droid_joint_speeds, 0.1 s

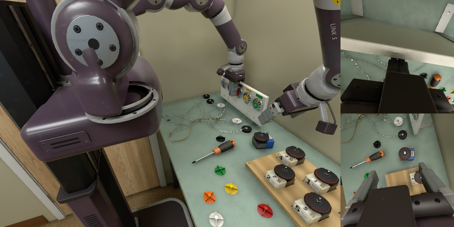R joints 9 42 38 72 51 45 -137, 493 -130 206, 3 55 -83, 100 -6 0, 94. L joints 2 66 18 59 1 37 -2, 553 206 124, -1 -1 -100, 1 -100 1, 5. Torso joints 879. Base. Camera 92 -475 528, 16 83 -53, 96 -25 -11

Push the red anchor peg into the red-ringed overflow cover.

[0.00, 0.00, 0.00, 0.00, 0.00, 0.00, 0.00, 0.00, 0.00, 0.07, -0.05, -0.08, -0.01, 0.09, 0.00, 1.00, 0.000, 0.000, 0.000, 0.00]
